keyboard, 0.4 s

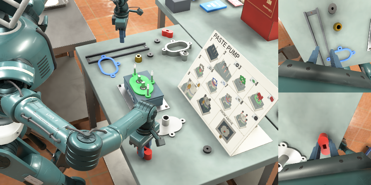R 21 1017 795, 0 100 0, -65 0 -76, 26. L -77 940 1419, 1 100 0, -10 0 -100, 36. Base. Camera 1044, 0 68 74, 100 0 0

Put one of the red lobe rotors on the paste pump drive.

R> a1 r48 w66 q14 x26
